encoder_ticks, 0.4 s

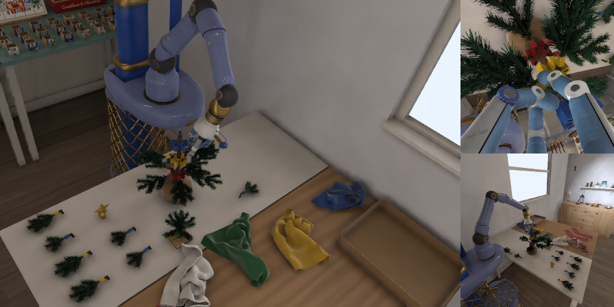R joints -15 29 -33 99 -6 62 109, 474 -159 231, -19 -33 -93, -47 -80 37, 10, tips 0 19 122, 10 4 149, -9 3 149. Torso joints 521. Base. Camera 1249 -849 1211, -48 55 -68, 67 74 13
1873,2383,1674,3172,1974,2753,3287,10,0,19,122,10,4,149,-9,3,149,521,0,0,2048

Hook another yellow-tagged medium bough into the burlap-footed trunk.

1881,2389,1678,3175,1981,2742,3281,8,0,19,122,-8,0,140,8,1,140,521,0,0,2048
